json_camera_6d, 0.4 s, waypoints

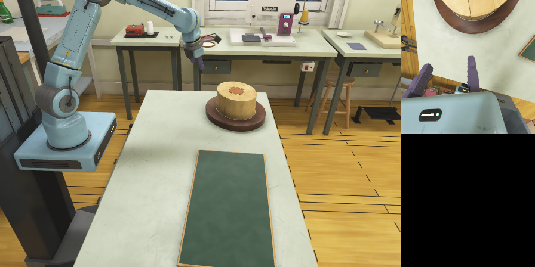R 2 -272 1216, 26 71 66, 45 51 -73, 72. Base. Camera 1558, 0 -82 -57
{"arm": {"position": [0.002, -0.272, 1.216], "rotation": [0.854, -0.486, 0.184, 0.448, 0.512, -0.733], "gripper": 0.072}, "base": [0.000, 0.000, 0.000]}

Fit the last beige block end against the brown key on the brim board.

{"done": true}
